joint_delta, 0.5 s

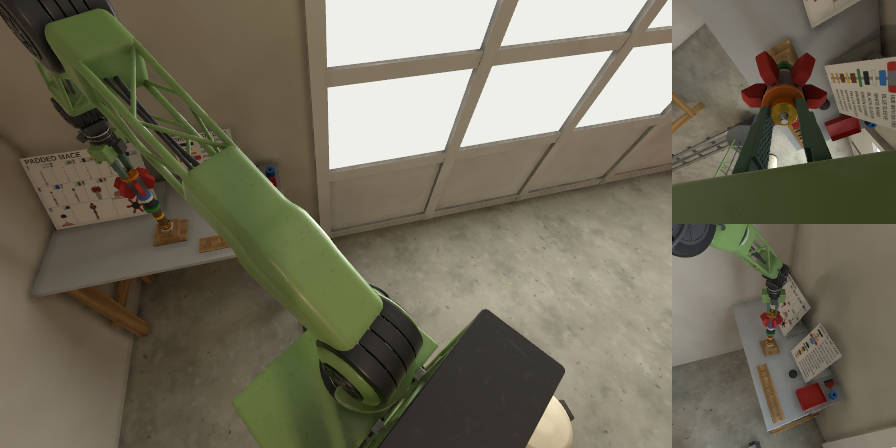R joints -6 56 79 0 45 141, 1011 107 345, 0 0 -100, 71 -70 0, 30. Torso joints 873. Base. Camera -7 143 1066, 43 -42 -80, -70 -71 0

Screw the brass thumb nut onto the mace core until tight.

R499500501497498495515 B500500500
